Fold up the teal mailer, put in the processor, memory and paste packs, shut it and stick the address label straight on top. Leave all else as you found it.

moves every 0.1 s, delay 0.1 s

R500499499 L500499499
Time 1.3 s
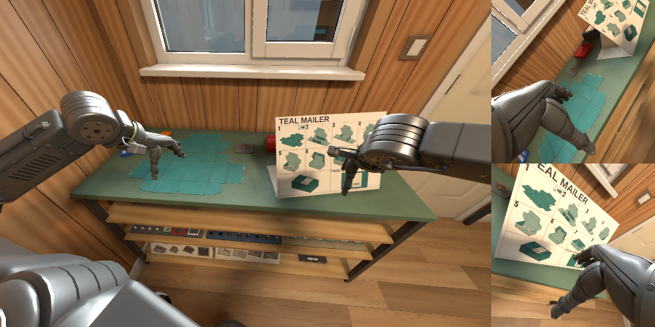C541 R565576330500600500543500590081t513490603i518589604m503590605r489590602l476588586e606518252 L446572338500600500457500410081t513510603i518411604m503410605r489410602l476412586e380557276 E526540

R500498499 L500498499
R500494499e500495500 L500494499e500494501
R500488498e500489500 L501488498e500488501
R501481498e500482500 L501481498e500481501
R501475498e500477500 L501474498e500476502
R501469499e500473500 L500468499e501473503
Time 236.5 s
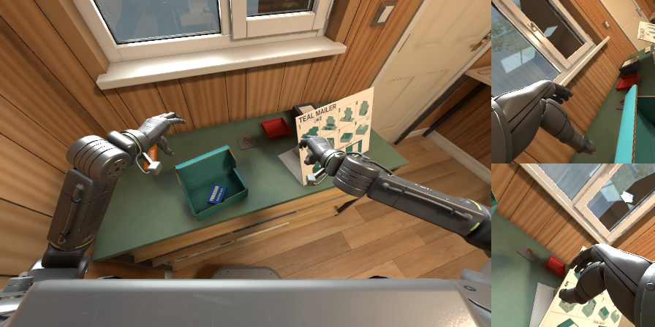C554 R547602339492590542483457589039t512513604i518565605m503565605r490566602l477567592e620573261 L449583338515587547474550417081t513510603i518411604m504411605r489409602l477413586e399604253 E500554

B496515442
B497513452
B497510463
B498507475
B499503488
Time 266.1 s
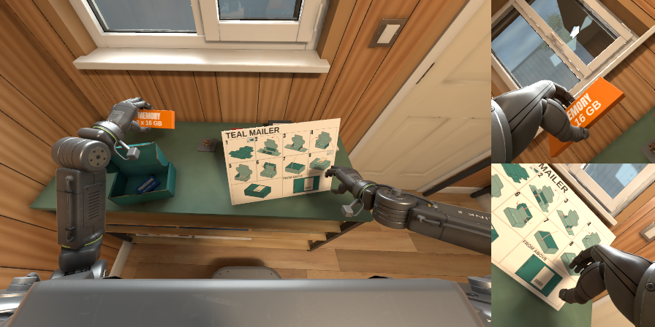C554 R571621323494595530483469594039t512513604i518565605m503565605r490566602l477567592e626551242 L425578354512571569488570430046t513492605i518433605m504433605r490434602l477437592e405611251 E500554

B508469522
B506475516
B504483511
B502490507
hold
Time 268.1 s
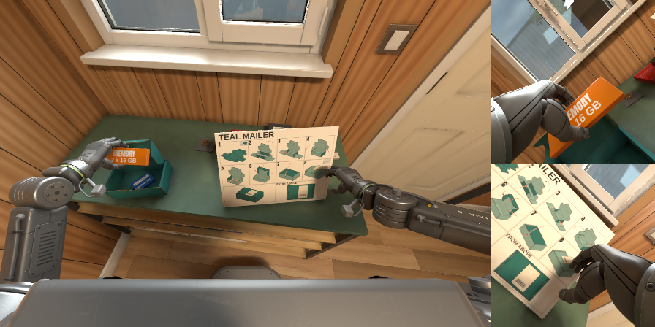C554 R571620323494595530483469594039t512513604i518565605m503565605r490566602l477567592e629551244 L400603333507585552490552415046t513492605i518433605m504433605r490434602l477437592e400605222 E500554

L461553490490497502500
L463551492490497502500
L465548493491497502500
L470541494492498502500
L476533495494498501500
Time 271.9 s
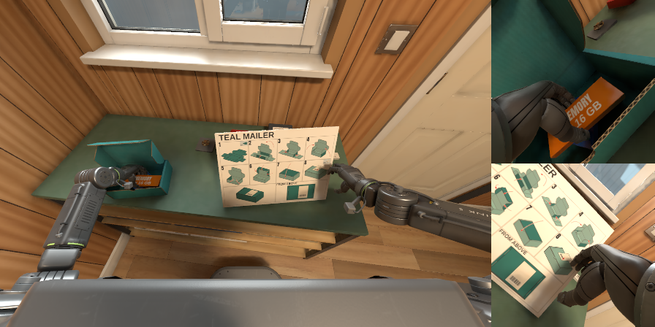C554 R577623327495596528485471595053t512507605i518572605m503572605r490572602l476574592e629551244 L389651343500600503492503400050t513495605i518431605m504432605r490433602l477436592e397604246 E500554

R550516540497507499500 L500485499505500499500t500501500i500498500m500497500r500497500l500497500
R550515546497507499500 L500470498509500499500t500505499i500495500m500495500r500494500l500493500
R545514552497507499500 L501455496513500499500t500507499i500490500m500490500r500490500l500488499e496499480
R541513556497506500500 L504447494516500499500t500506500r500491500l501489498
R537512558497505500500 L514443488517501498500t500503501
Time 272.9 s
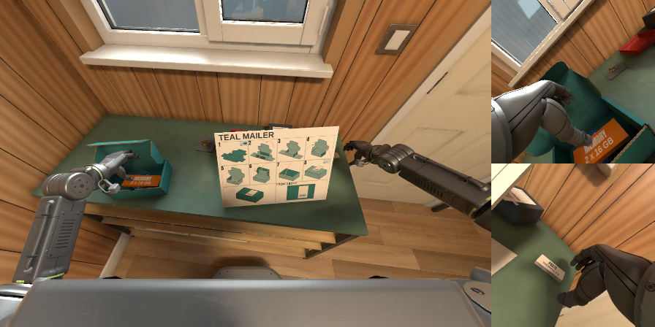C554 R606633363499598521498479598053t512506604i518573605m503572605r490573602l476574592e621568262 L401617336504593537490537408068t513501605i518421605m504421606r490421602l477420590e399605227 E500554

R503500505 L541443495517503497500e516512498
L539444509517503497500
L537446522517503497500
L535448531516503498500
L532450535515503498500
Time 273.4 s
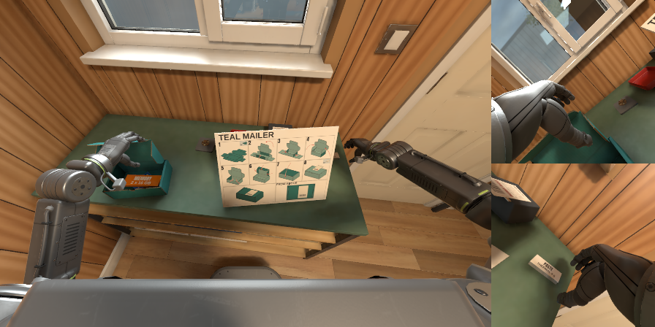C554 R607633365499598521499479598053t512506604i518573605m503572605r490573602l476574592e620569264 L417595341508582557489557419068t513501604i518421605m504421606r490421602l477420590e404610233 E500554

L530452535515502498500
L526458531513502498500
L521466525511502498500
L513478515
L507488507
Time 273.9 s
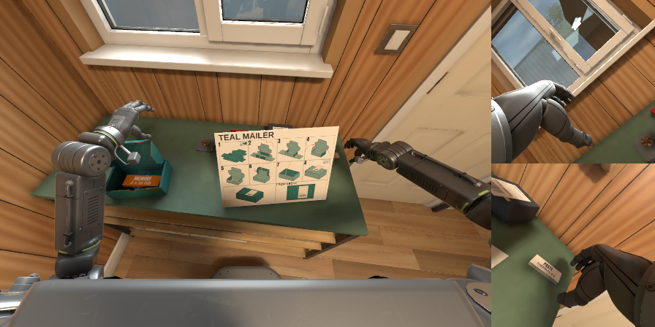C554 R607633364499598521499479598053t512506604i518573605m503572605r490573602l476574592e620569263 L426579353511572569488570429068t513501604i518421605m504421606r490421602l477420590e407611249 E500554

L502495502
hold
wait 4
L498500499
hold
hold
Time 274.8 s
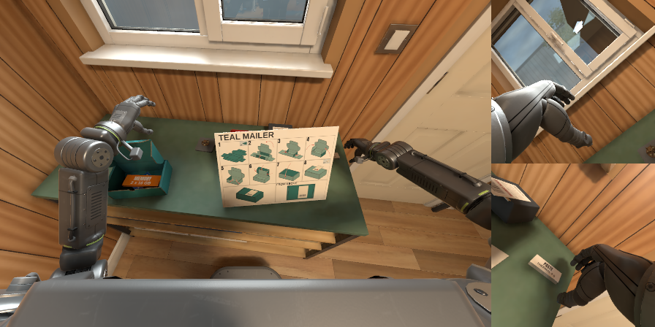C554 R607633364499598521499479598053t512506604i518573605m503572605r490573602l476574592e621569263 L427578354512571570488571430068t513501604i518421605m504421605r490421602l477420590e408611250 E500554

L499500498
hold
hold
hold
R496508508497500500500
R492518518495499500500
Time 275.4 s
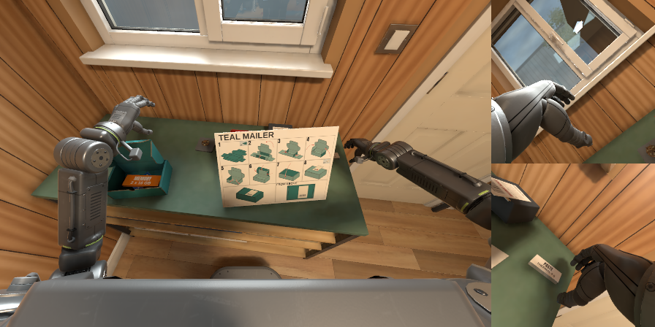C554 R607633365499598521499479598053t512506604i518573605m503572605r490573602l476574592e620569264 L427578353512571570488571430068t513501604i518421605m504421606r490421602l477420590e407611250 E500554

R488526528492499500500
R485530534491499499500
R485531534491500499500
R485531531491500499500
R488529523493500499500
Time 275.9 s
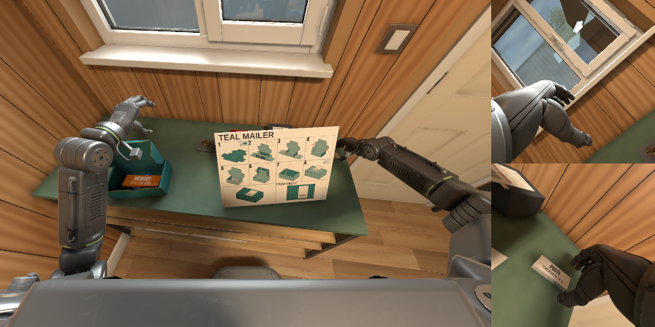C554 R603643374499599511498489599053t512506604i518573605m503572605r490573602l476574592e611576276 L427578353512571569488570430068t513501604i518421605m504421606r490421602l477420590e407611250 E500554

R491528515495500499500
R495525507497500499500
R497521503498500499500
R498514501
hold
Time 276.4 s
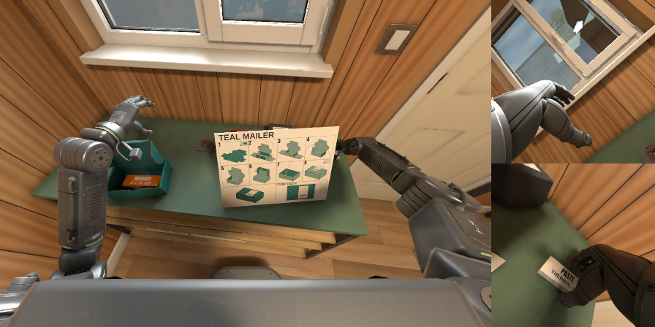C554 R600655380500600503498497600053t512506604i518573605m503572605r490573602l476574592e597582288 L427578353512571570488571430068t513501604i518421605m504421606r490421602l477420590e408611250 E500554

hold
R500500499500500500500
Rt501500500
hold
hold
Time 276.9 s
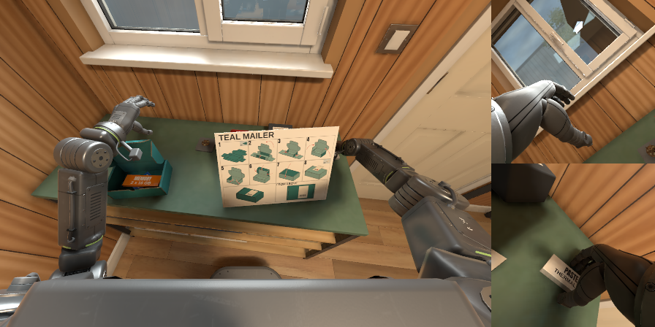C554 R600656381500600503498497600054t512506604i518573605m503572605r490573602l476574592e597582289 L427578353512571570488571430068t513501604i518421605m504421606r490421602l477420590e408611250 E500554

Rt501503500i500496500m500497500r500497500l500498500
Rt500505500i500494500m500495500r500495500l500496500
Rr500495500l500496500
Rt500505500i500495500m500495500r500495500l500496500
Rt500505500i500495500m500496500r500495500l500496500
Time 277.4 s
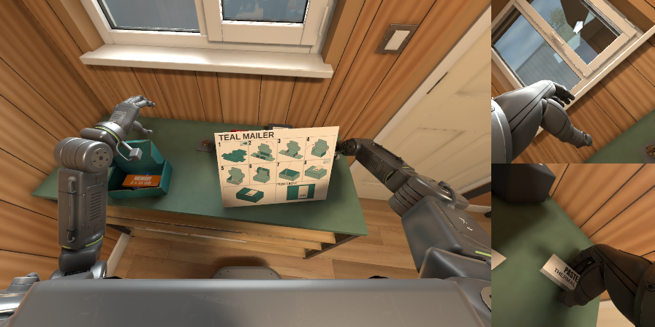C554 R600656381500600502498498600045t512509604i518566605m503567605r490567602l477569592e597582289 L427578353512571570488571430068t513501604i518421605m504421606r490421602l477420590e408611250 E500554

Rt500505500i500495500m500496500r500495500l500496500
Rt500505500i500495500m500496500r500496500l500496500
Rt500505500i500496500m500496500r500496500l500496500
Rt500505500i500496500m500496500r500496500l500496500
Rt500505500i500496500m500496500r500496500l500496500
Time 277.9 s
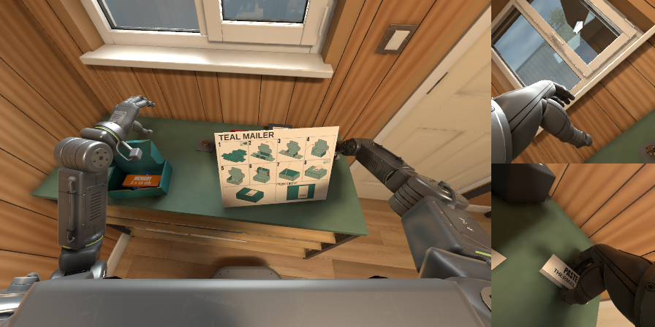C554 R600656381500600502498498600036t512512604i518560605m503561605r490561602l477563592e597582289 L427578353512571570488571430068t513501604i518421605m504421606r490421602l477420590e408611250 E500554

Rt500506500i500496500m500496500r500496500l500496500
Ri500495500m500496500r500496500l500495500
Rt500501500i500501500m500496500r500496500l500495500
Rt501503499i500499499m500501500r500501500l500495500
Rt501516497i499493498m500498499r500499500
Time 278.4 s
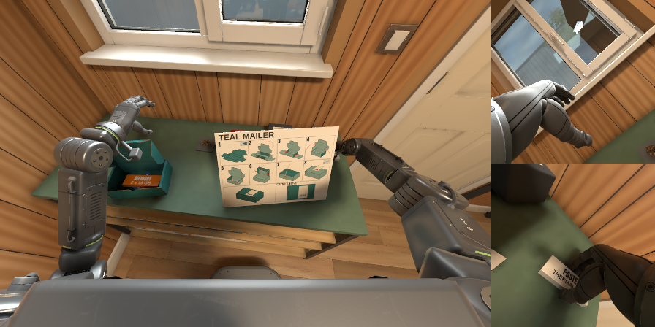C554 R600656381500600502498498600032t512512605i518557605m503556605r490556602l476556592e597582289 L427578353512571570488571430068t513501604i518421605m504421606r490421602l477420590e408611250 E500554

Rt502528493i499486496m500495498r500497499
Rt503535489i499483495m500492497r500496499
Rt503533489i499482494r500495499
Rt503533489i499481494m501490497l501498500
Ri500480493
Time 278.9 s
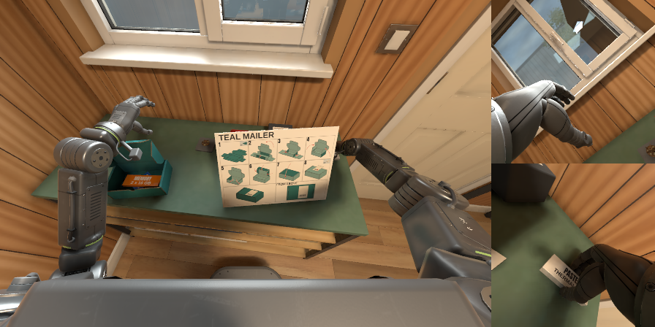C554 R600656381500600503497497600028t513516604i517557605m503557605r489556602l476553592e597582289 L427578353512571570488571430068t513501604i518421605m504421606r490421602l477420590e408611250 E500554

Rt502532489r501495498
hold
hold
R500497498
R502493498
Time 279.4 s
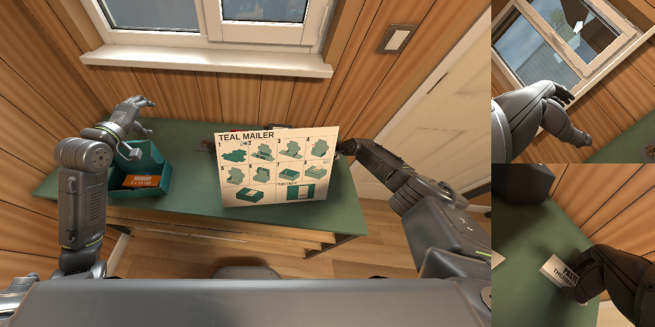C554 R600656381500600503498497600028t513516604i518556605m504556605r490556602l477552592e597582288 L427578353512571570488571430068t513501604i518421605m504421606r490421602l477420590e408611250 E500554

R507486497
R511480495e515488494
R517477490
R522476483
R524476473
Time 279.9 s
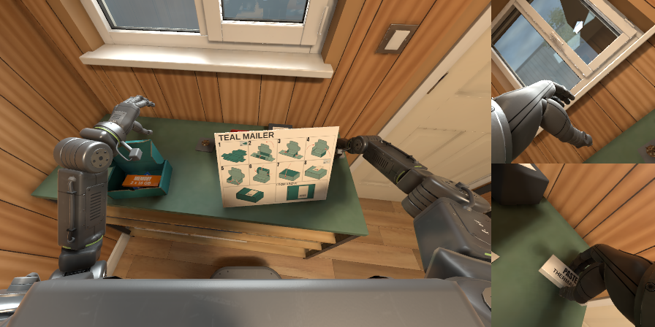C554 R605649378500600503498497600028t513516605i518556605m504556605r490556602l477552592e603578285 L427578353512571570488571430068t513501604i518421605m504421606r490421602l477420590e408611250 E500554

R523475463i499481493r500497499
R515475451501499501500
R506476440
R498478433502498501500
R493478429
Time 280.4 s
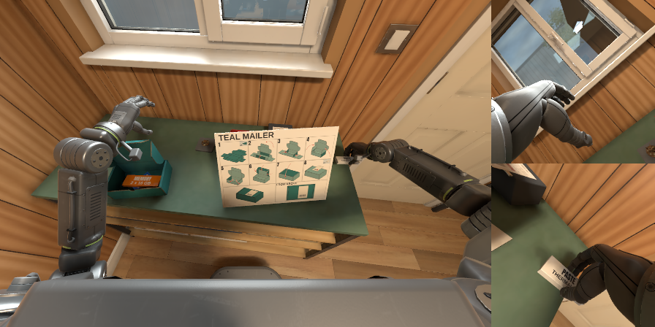C554 R611640360500600505497495600028t512516604i519556605m504556605r490554601l477552592e619569266 L427578353512571570488571430068t513501604i518421605m504421606r490421602l477420590e407611250 E500554

R488478429503498501500
R481477432504497501500
R467476440506496502500
R454476450507494502500
R442477460509493502500t503533488m500490495r500499501
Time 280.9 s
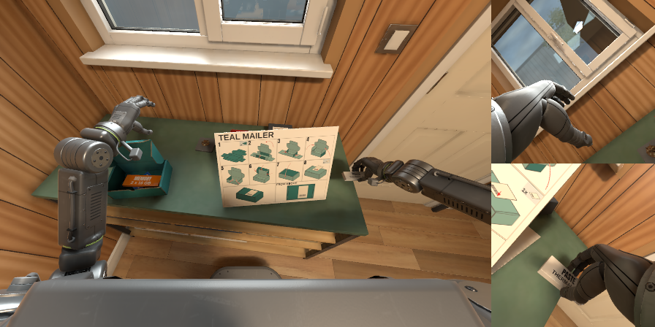C554 R605632338500599511494489599028t512516604i519556605m504556605r490554601l477552592e627556249 L427578354512571570488571430068t513501604i518421605m504421606r490421602l477420590e407611250 E500554

R437477467511493502500
R435478471512493503500
R438478475512493503500r500497500
R446481479510494503500
R457485483508495502500
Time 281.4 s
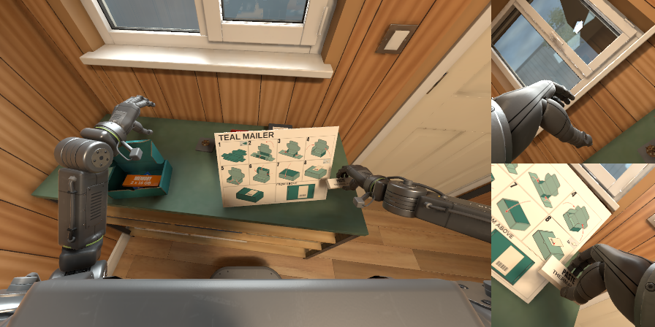C554 R579623325496596526485474595028t512516604i519556605m504557605r490554602l477552592e629549244 L427578354512571570488571430068t513501604i518421605m504421606r490421602l477420590e408611250 E500554

R472490489r500496499
R485494494503498501500
hold
hold
hold
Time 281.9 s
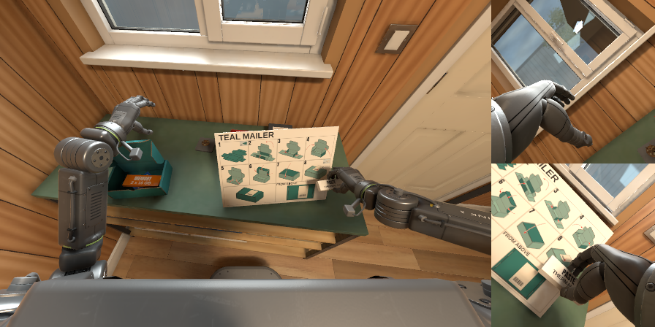C554 R572621323494595530483469594028t512516604i519556605m504556605r489554602l477552592e629550244 L427578354512571570488571430068t513501604i518421605m504421606r490421602l477420590e408611250 E500554

hold
hold
Rt504533488m500490496 B500505499
B500513498
B499522497
L495501499 B499531496
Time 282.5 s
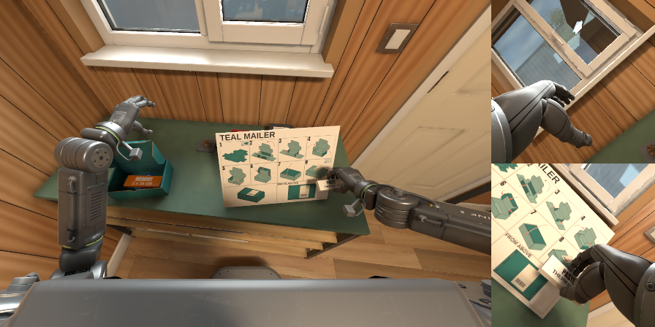C554 R572621323494595530483469594028t512516604i519556605m503556605r489554602l477552592e628550244 L426578354512571570488570430068t513501604i518421605m504421606r490421602l477420590e407611250 E500554

B499540494
B499548493
B499554492
B500559491
B499564490
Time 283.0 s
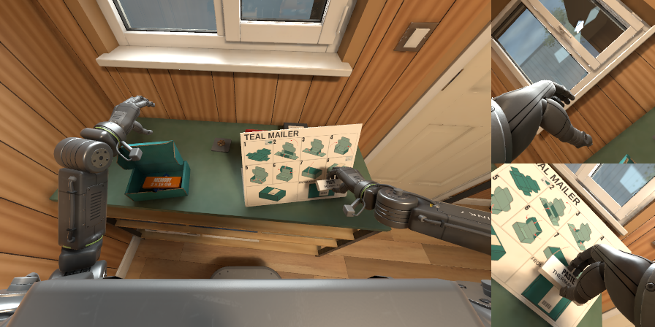C554 R572621323494595530483469594028t513516604i519556605m503556605r489554602l477552592e631550244 L427579354512571570488571430068t513501604i518421605m504421606r490421602l477420590e410611250 E500554

B499567490
B499569490
B499570489
B499569489
Ri498480492r501496499 B499567490
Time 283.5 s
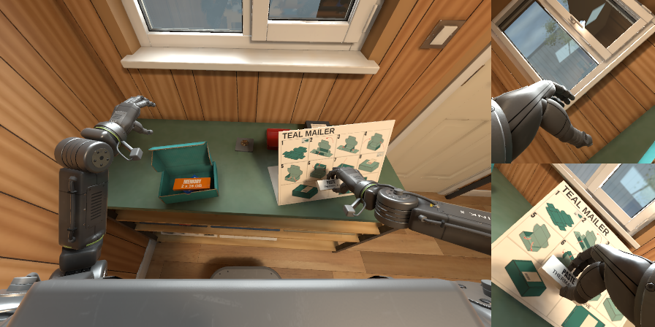C554 R572621323494595530483469594028t513516604i519556605m503556605r489554602l477552592e632550245 L427579354512571570488571430068t513501604i518421605m504421606r490421602l477420590e411611250 E500554

R500500499 B499564491
B499560491
B499554492
B499547493
B499539494
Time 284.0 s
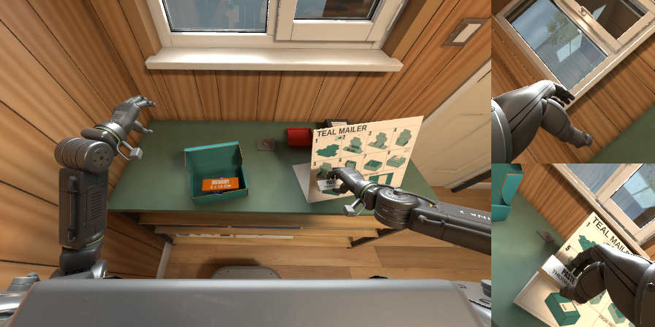C554 R573621323494595530483469594027t513516604i520556605m503556605r490553602l477552592e632550244 L427579354512571570488571430068t513501604i518421605m504421606r490421602l477420590e411611250 E500554

B500531495
B500523496
B500514498
hold
hold
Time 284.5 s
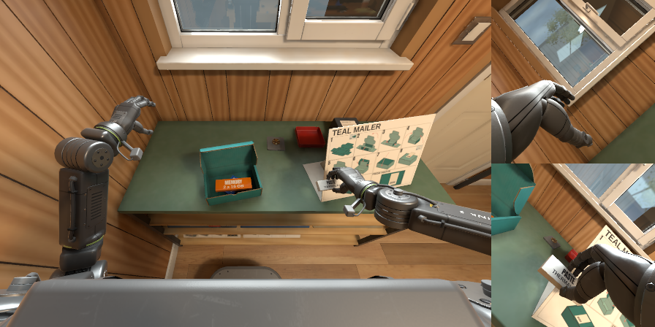C554 R573621323495595530483469594027t513516604i520556605m503556605r490553602l477552592e630550244 L427579354512571570488571430068t513501604i518421605m504421606r490421602l477420590e409611250 E500554

hold
hold
hold
R485500500500499500500
R470502501501498500500
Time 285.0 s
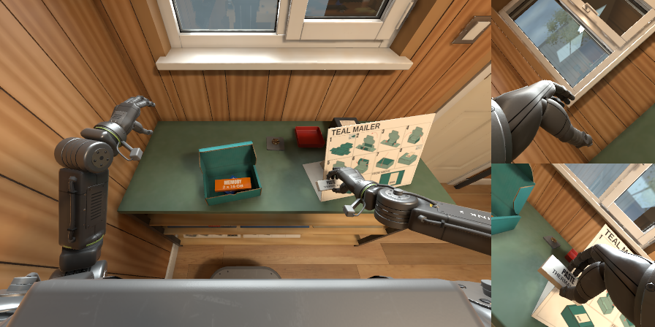C554 R572621323494595530483469594027t513516604i520556605m503556605r490553602l477552592e629550244 L427579354512571570488571430068t513501604i518421605m504421606r490421602l477420590e408611250 E500554

R454504502501496500500
R443505503502495500500
R435506503502495500500
R431506503502495501500
R429506502502495501500
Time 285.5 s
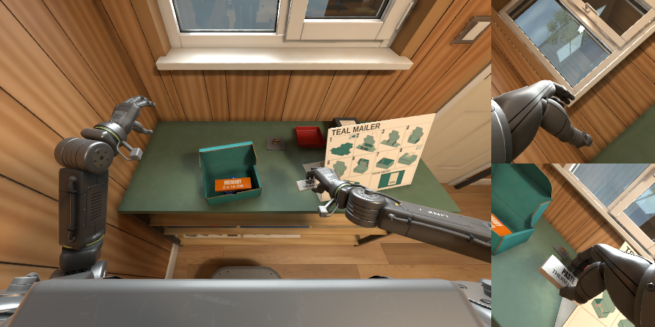C554 R553623324492595532478468592027t513516604i520556605m503556605r490553602l477552592e625565251 L427579354512571569488570430068t513501604i518421605m504421606r490421602l477420590e408611250 E500554

R429506502502494501500e463556537
R429506502502494500500
R430506503502494500500
R430506503502494500500
R430505503502494501500e446539531
